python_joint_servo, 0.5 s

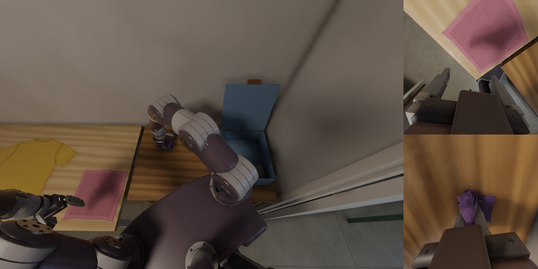R joints -12 64 25 65 -1 26 -46, 503 -93 21, 0 -1 -100, 85 -52 0, 21. L joints 34 31 16 113 1 19 -31, 347 379 182, 0 -1 -100, 7 -100 1, 94. Torso joints 790. Base. Head -33 58. Camera -1 -35 872, 44 -29 -85, -54 -84 0
right.servo_j([-0.215, 1.112, 0.436, 1.140, -0.012, 0.453, -0.798])
right.gripper.move(0.021)
left.servo_j([0.589, 0.547, 0.283, 1.979, 0.026, 0.336, -0.543])
left.gripper.move(0.094)
torso.move(0.790)
base.move(0.000, 0.000, 0.000)
head.move(-0.575, 1.012)

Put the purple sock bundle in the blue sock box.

right.servo_j([-0.217, 0.950, 0.427, 1.285, -0.002, 0.484, -0.805])
right.gripper.move(0.011)
left.servo_j([0.591, 0.539, 0.296, 1.975, 0.028, 0.335, -0.547])
